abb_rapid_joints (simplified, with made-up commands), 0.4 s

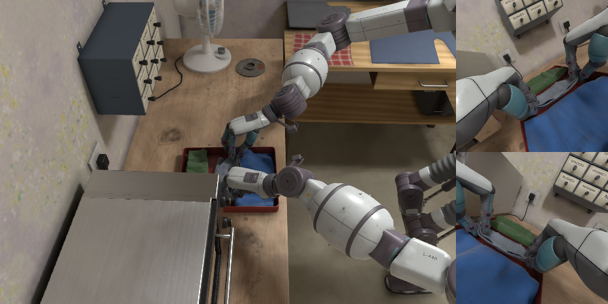R joints 87 28 -78 102 10 -61 76, 804 91 864, 34 21 -92, 91 15 38, 0, tips 22 46 154, 33 62 155, 7 60 154. L joints 80 62 -69 109 26 -37 62, 791 254 867, 33 -18 -93, -92 15 -36, 0, tips 22 -48 154, 33 -63 155, 6 -61 154. Torso joints 435. Base. Camera 700 985 1855, 9 -67 -74, -100 -9 -4
T_ROB_R: MoveAbsJ [86.7,27.5,-77.9,102.3,10.2,-60.9,76.4], v10, fine, tool0;
T_ROB_R: g_MoveTo 0.0;
T_ROB_R: Set_thumb [22.1,46.2,154.0];
T_ROB_R: Set_index [33.1,62.1,154.9];
T_ROB_R: Set_middle [6.7,60.2,154.2];
T_ROB_L: MoveAbsJ [80.2,62.0,-69.5,109.0,26.0,-36.8,61.9], v10, fine, tool0;
T_ROB_L: g_MoveTo 0.0;
T_ROB_L: Set_thumb [21.7,-47.5,153.9];
T_ROB_L: Set_index [33.3,-62.5,155.0];
T_ROB_L: Set_middle [6.5,-60.8,154.2];
Set_torso [434.6];
Set_base [0.0,0.0,0.0];

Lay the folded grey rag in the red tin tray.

T_ROB_R: MoveAbsJ [86.1,27.3,-77.8,101.4,7.9,-59.8,76.8], v30, fine, tool0;
T_ROB_R: Set_thumb [23.6,70.7,145.2];
T_ROB_R: Set_index [29.0,46.5,148.3];
T_ROB_R: Set_middle [6.9,54.2,150.9];
T_ROB_L: MoveAbsJ [78.4,61.3,-68.1,108.4,21.9,-36.0,64.0], v30, fine, tool0;
T_ROB_L: Set_thumb [24.2,-71.9,144.4];
T_ROB_L: Set_index [29.0,-45.5,147.5];
T_ROB_L: Set_middle [6.8,-54.6,150.9];
